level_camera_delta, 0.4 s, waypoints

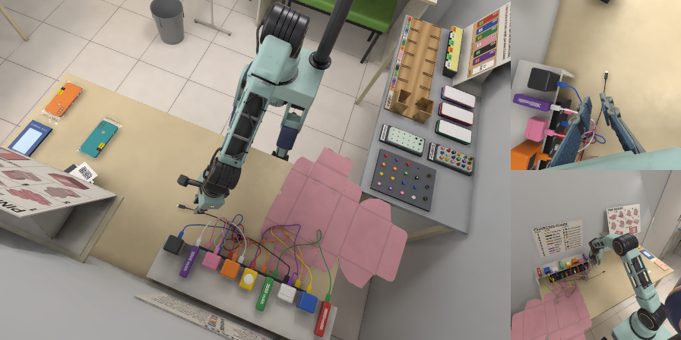R -92 931 249, -29 96 -4, -11 0 99, 22. Base. Camera 1105, 9 92 38, 100 -10 0

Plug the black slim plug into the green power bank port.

R428551537500540497500 B500500500
